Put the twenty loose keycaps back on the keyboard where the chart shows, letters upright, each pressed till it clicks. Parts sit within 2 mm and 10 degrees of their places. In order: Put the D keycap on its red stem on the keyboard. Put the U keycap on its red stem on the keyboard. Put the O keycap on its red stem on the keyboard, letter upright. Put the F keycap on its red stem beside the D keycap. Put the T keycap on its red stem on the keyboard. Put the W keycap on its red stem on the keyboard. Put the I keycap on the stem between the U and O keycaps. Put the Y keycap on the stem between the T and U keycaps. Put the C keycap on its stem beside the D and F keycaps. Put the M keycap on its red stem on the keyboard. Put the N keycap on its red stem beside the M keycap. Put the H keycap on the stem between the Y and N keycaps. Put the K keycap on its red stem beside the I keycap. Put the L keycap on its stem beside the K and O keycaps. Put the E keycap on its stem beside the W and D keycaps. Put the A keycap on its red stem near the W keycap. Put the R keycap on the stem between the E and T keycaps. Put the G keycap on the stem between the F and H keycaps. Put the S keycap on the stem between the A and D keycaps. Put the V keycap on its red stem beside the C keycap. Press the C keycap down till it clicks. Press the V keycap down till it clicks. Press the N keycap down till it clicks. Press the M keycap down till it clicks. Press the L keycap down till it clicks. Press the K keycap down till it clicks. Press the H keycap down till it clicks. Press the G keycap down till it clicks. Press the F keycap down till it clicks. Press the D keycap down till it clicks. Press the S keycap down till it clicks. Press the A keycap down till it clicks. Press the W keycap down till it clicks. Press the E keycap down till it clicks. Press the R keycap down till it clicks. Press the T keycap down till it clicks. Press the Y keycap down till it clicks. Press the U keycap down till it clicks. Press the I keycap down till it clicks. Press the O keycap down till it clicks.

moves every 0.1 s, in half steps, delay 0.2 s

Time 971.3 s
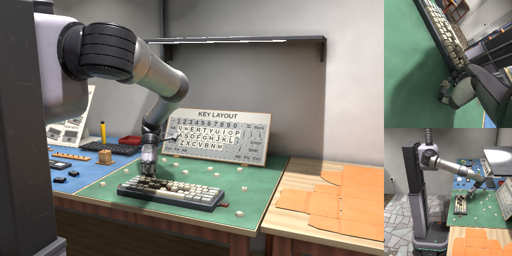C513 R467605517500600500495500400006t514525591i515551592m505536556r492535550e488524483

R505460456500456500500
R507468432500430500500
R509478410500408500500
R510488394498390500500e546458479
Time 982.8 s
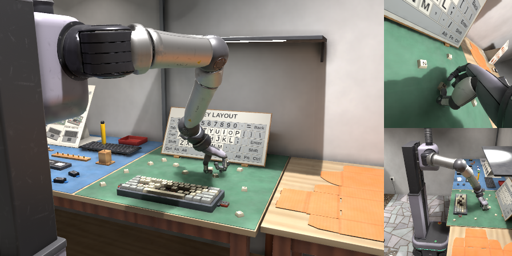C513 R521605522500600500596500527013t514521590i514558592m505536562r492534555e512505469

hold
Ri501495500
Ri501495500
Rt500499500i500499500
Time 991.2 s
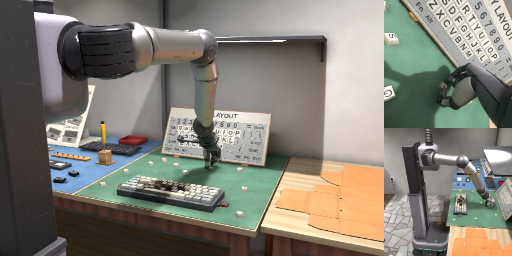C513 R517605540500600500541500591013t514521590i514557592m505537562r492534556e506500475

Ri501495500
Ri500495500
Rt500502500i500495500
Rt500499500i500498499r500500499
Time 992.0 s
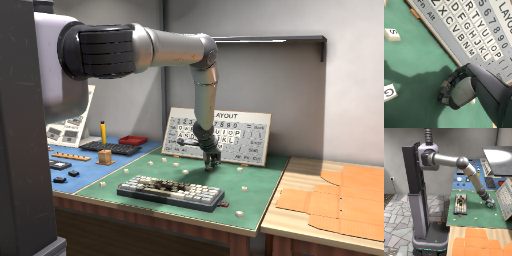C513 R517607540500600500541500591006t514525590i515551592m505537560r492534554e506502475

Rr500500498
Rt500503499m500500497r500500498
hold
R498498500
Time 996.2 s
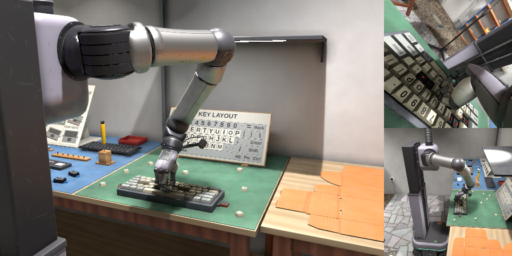C513 R483600479500600500462500408006t514525591i515551592m505537556r492535550e517500464

Rt500496500i500504500
hold
Rt500501500
Rt500502500i499502500
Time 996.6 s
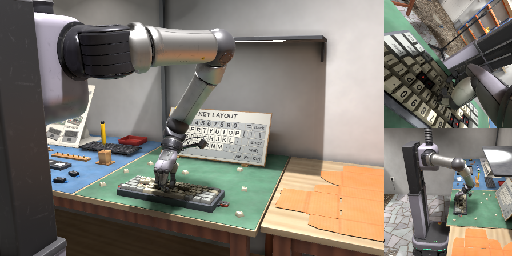C513 R483600479500600500462500408010t514522591i515553592m505537556r492535550e517500464

hold
hold
R498494500
R502486500t500498500i499503501
R515482505i499504500m500500501r500500501
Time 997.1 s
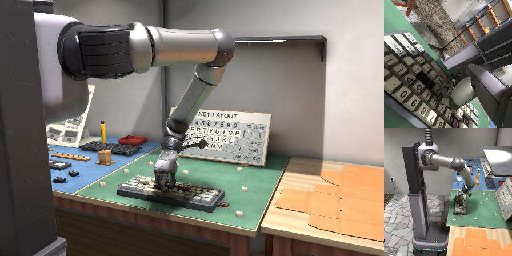C513 R483600479500600500462500408010t514523591i515555592m505537556r492535550e517500464

R537482510500496500500i500502500m500500504r500499503
R570488518500494500500m500500505r500499504
R601492525500490498500r500499504
R626496533500488498500m500500503
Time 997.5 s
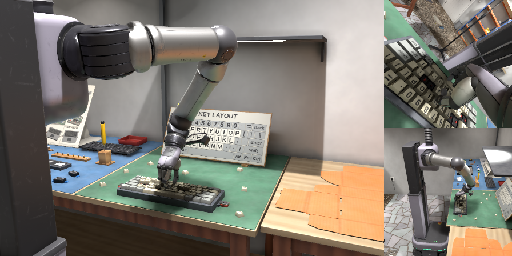C513 R487597480500600500463500407013t514521591i514558592m505537558r492534552e518498463

R644498538500486498500
R654500540500484500500
R656502540500484500500
R648504537500484500500
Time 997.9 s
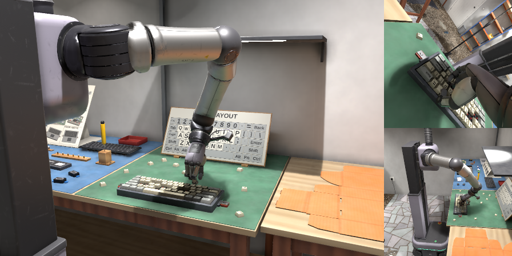C513 R511596486500600500470500405013t514521591i514558592m505537562r492533555e520500460

R634510535500486498500
R607518528500488498500
R578524521
R544522513500494498500
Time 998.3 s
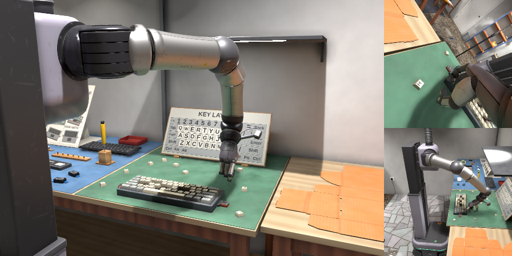C513 R535597492499600500478500403013t514521591i514558592m505537562r492533555e517507463

R521518506
hold
R500506500
hold
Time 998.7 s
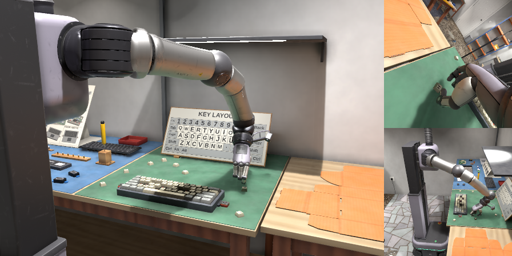C513 R541600493500600500480500402013t514521591i514558592m505537562r492533555e515513465

hold
hold
R498512500500498500500
R498522498500496500500
R498530498
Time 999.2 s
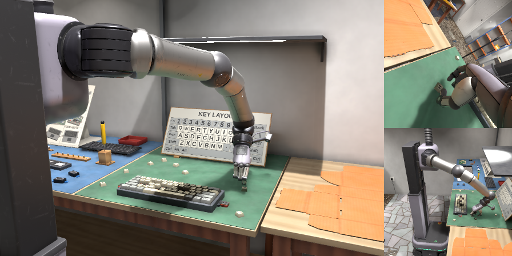C513 R541601493500600500480500402013t514521591i514558592m505537562r492533555e514514465

R500530498
R500526500
R498520500t500504500i500495500
Rt500505500
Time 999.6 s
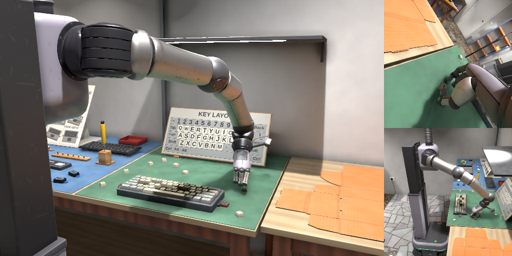C513 R541605493500600500482500402013t514521591i514558592m505537562r492533555e513518466

R498506500i500494500
Ri501494500
Ri501494500
Rt500498500i500499499
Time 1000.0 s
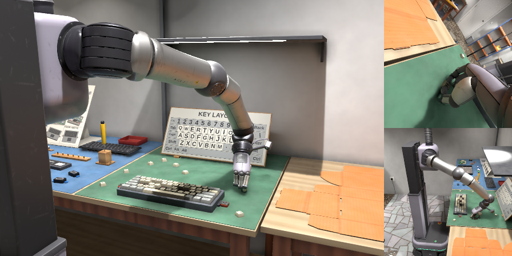C513 R541607493500600500482500402006t514526591i515552592m505537562r492533555e512520467

Rt500501498i500497497m500500499r500500499
Rm500500497r500500498
R498502500t501504499i501497499
Rm500500497r500500497
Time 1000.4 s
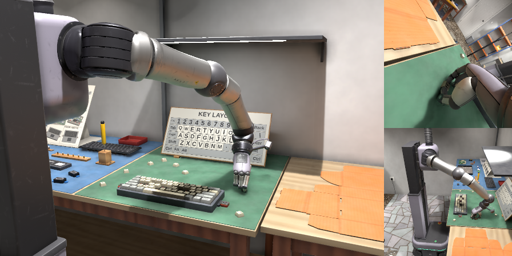C513 R541607493500600500482500402007t514524590i515550591m505537562r492534555e512520467

Rm500500497
Ri500496499r500500498
hold
Rm500500498r500501499
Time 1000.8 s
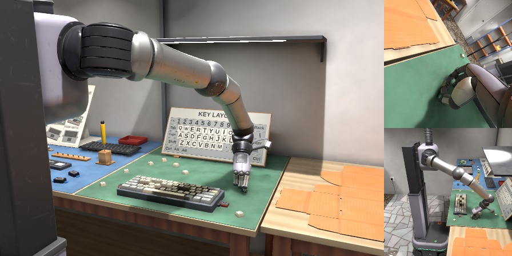C513 R541607493500600500482500402006t515525591i516550592m505537558r492534551e512520467

hold
R498500500
R498494500
R492478499500494498500
R478456496500486498500
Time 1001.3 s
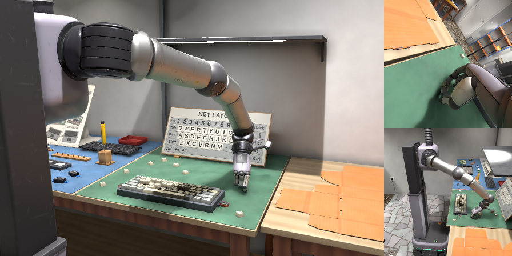C513 R541606493500600500482500402006t515525591i515550592m505537555r492534550e512519466

R454444494500470500500
R427450488500452500500
R401464484500436500500
R384478481500424500500
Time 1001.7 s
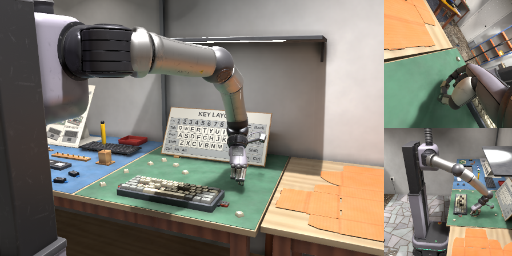C513 R535599492500600500496500400006t515525591i515550592m505537555r492534550e517507464

R374490479498416502500e480436521
R368496478498412502500
R368500478498412502500
R368500476500412502500
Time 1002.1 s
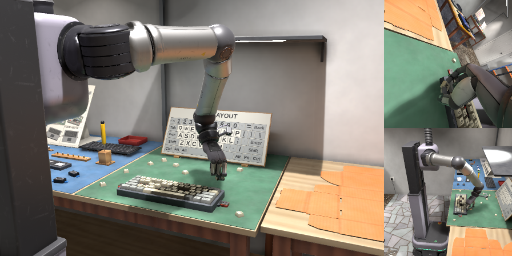C513 R518596490501600500535500406006t515525591i515550592m505537555r492534550e516497464

R372502477500414502500
R380502478500420500500
R397504483500432500500
R421506487500448502500
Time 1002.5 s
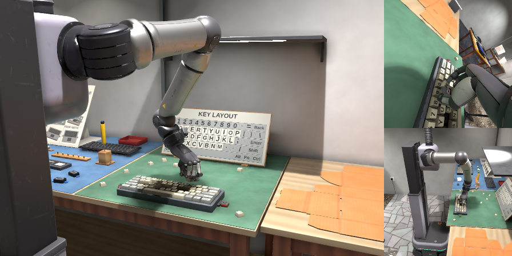C513 R494596486500600500580500440006t515525591i515550592m505537555r492534550e506491475

R447510491498466502500
R470512495
R488510498500492500500
hold
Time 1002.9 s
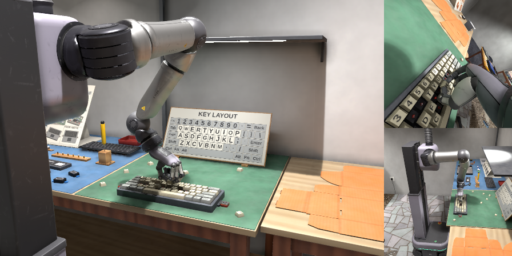C513 R484597484500600500592500460006t515525591i515550592m505537555r492534550e499492480

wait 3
R498502500
hold
hold
R498506500
R498510500
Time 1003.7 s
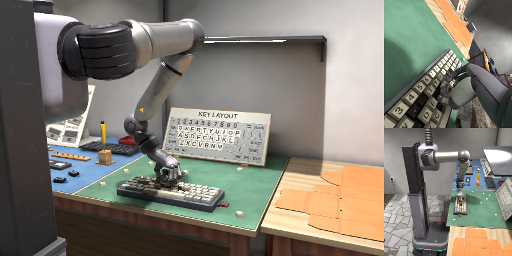C513 R484598484500600500592500462006t515525591i515550592m505537555r492534550e498493481

R498512498
R498512498
R500510500
Rt500503499i501498499r500501499
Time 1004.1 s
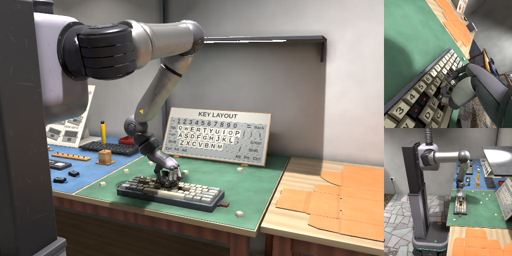C513 R484599484500600500592500462006t515525591i515550592m505537555r492534550e498494481

Rt500501500i500499500r500500499
R498502500t500499500i500501500r500499500
Rt500498500i499502500r500499501
Rt500496501i500504500
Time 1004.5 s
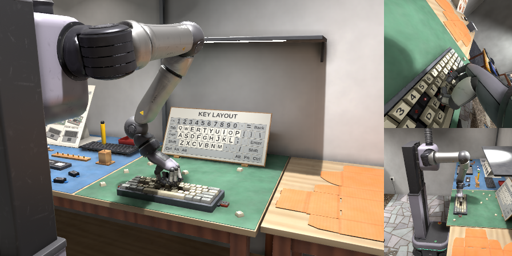C513 R484600484500600500592500462006t515524591i515550592m505537555r492535550e498494481

Rt500496500
Rt500499500i500503500
Rt500501499i499502500
Ri499502500
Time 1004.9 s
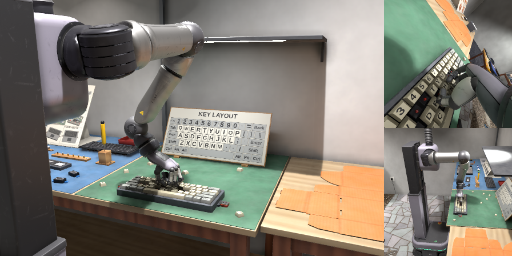C513 R484600484500600500592500462012t515521591i515553592m505537555r492534550e498494481

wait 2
R498494500
R498488502500496500500t500499500i499505500m500500501r500500501
R495482517500484500500i500503500m500500504r500500503
R494484537500468500500m500500505r500500504
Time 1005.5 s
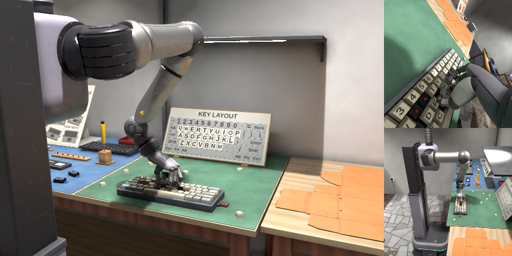C513 R484599484500600500593500462012t515522591i514556592m505537556r492534551e498494481

R488488571500442500500i500499500m500500505
R486492599500420500500
R481496627500398500500m500500502r500500501
R478500642500382500500
